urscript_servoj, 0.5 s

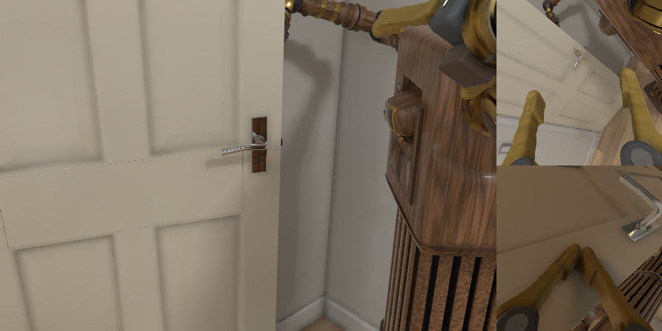R joints 137 84 60 109 129 62 -111, 451 -322 1216, 40 66 -63, -56 -37 -74, 0. L joints 149 111 84 115 -22 -95 109, 218 365 1330, 17 -93 -32, -84 3 -54, 100. Torso joints 471. Camera 364 876 1403, 8 -93 -37, -100 -9 0
servoj([2.3959, 1.4581, 1.0476, 1.8977, 2.2533, 1.0752, -1.9441]) # right
rq_move(255) # right
servoj([2.5949, 1.9335, 1.4593, 2.0017, -0.3823, -1.6549, 1.9015]) # left
rq_move(0) # left
set_torso([0.471])

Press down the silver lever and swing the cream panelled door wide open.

servoj([2.2624, 1.2982, 1.0838, 2.0548, 2.4806, 0.8228, -2.1654]) # right
